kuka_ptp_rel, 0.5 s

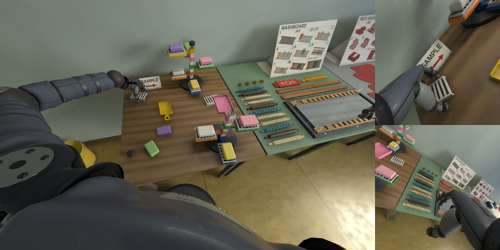R joints 38 103 -23 119 100 -62 11, 429 -400 1100, 0 0 -100, 97 25 0, 70, tips 15 4 125, 23 89 126, 6 89 125, -10 40 66, -22 39 59. L joints 65 71 -86 86 60 -37 38, 573 475 822, 0 0 -100, -99 -15 0, 70, tips 15 -4 125, 24 -89 125, 6 -89 125, -10 -40 66, -22 -39 59. Torso joints 678. Base. Head 18 57. Camera 116 22 1376, 51 17 -84, 31 -95 0

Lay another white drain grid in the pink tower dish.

L: PTP_REL {A1 -0.08, A2 -0.08, A3 -0.02, A4 -0.07, A5 -0.10, A6 0.09, A7 0.10}
L: GRIP(48.8)
L: SET_thumb({thumb_x 0.0, thumb_y -11.8, thumb_z 0.0})
L: SET_index({index_x 0.1, index_y 10.0, index_z 0.2})
L: SET_middle({middle_x 0.8, middle_y 9.6, middle_z 0.8})
